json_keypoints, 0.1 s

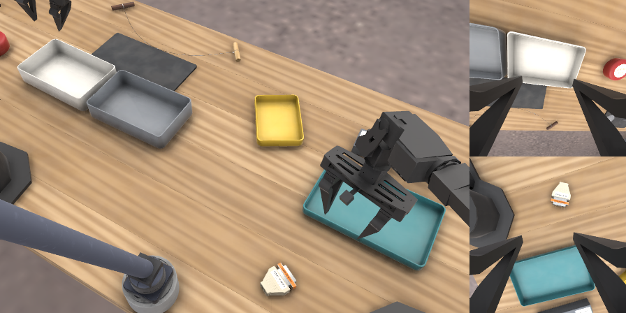R 192 -289 167, -24 9 -97, 35 94 0, 66. L 396 474 202, 0 10 -100, 1 100 10, 66. Camera -227 -267 838, 55 24 -80, 41 -91 0
{"right": {"points": [221.5, -300.2, 283.4, 177.6, -329.7, 167.4, 207.3, -249.0, 167.5]}, "left": {"points": [396.1, 462.4, 321.5, 396.7, 517.0, 206.3, 396.0, 431.4, 197.9]}}

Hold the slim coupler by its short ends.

{"right": {"points": [205.3, -285.4, 245.3, 150.4, -306.3, 132.2, 187.9, -228.9, 132.4]}}
